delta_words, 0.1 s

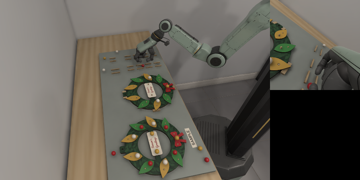R 37 713 939, -3 100 -1, -99 -3 -14, 14, tips 22 33 129, 24 80 130, 8 53 89, -13 48 80. Base. Camera 1636, -2 72 69, 100 3 0

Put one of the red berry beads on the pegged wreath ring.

R down 8 away 26 ccw 2 open 1t500500500i500500500m500500500r500500500 B500500500
